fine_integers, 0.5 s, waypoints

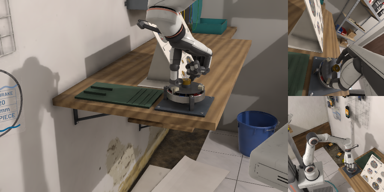R 524 -13 77, 0 0 -100, -10 -99 0, 21, tips 24 37 155, 24 97 156, 8 62 105, -14 56 91, -30 54 82. Base. Camera -137 880 473, 65 -67 -37, -72 -69 -1
52402,-1274,7674,31335,-1615,-26,2126,2374,3675,15458,2421,9669,15642,838,6191,10468,-1411,5597,9056,-3046,5413,8181,0,0,0

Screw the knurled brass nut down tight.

52463,-1266,7700,31326,-1671,-18,1354,2375,4176,15458,2423,9070,15648,832,6207,10509,-1388,5717,9400,-2999,5544,8488,3,-41,0
